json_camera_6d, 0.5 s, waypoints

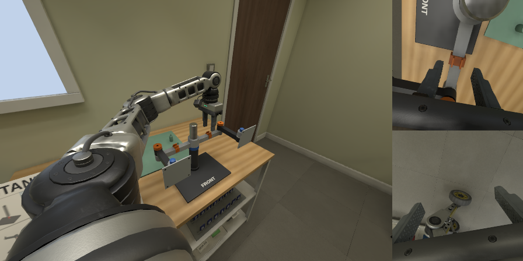R 336 671 -150, 0 87 50, -42 45 -79, 110. L 61 -20 620, 1 87 50, -59 -40 70, 45. Base. Head 55 30. Camera 1295, 0 -87 -50
{"right": {"position": [0.336, 0.671, -0.150], "rotation": [0.907, 0.209, -0.366, -0.422, 0.450, -0.787], "gripper": 0.110}, "left": {"position": [0.061, -0.020, 0.620], "rotation": [-0.807, 0.300, -0.510, -0.591, -0.398, 0.702], "gripper": 0.045}, "base": [0.000, 0.000, 0.000], "head": [0.960, 0.522]}

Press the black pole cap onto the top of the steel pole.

{"right": {"position": [0.336, 0.671, -0.150], "rotation": [0.907, 0.210, -0.366, -0.422, 0.448, -0.788], "gripper": 0.110}, "left": {"position": [0.061, -0.048, 0.604], "rotation": [-0.809, 0.295, -0.509, -0.588, -0.403, 0.701], "gripper": 0.045}, "base": [0.000, 0.000, 0.000], "head": [0.956, 0.523]}
